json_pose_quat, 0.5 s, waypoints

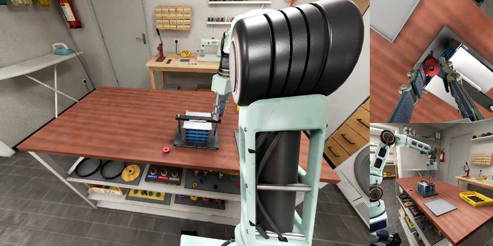R 518 43 155, 0 0 -100, -79 61 0, 29. Base. Head 6 40. Camera 4 144 521, 76 8 -64, 11 -99 0
{"arm": {"position": [0.518, 0.043, 0.155], "rotation": [0.003, 0.439, -0.898, 0.001], "gripper": 0.029}, "base": [0.000, 0.000, 0.000], "head": [0.106, 0.699]}

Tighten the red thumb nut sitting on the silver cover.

{"arm": {"position": [0.519, 0.044, 0.155], "rotation": [-0.002, -0.141, -0.990, 0.000], "gripper": 0.020}, "head": [0.104, 0.698]}
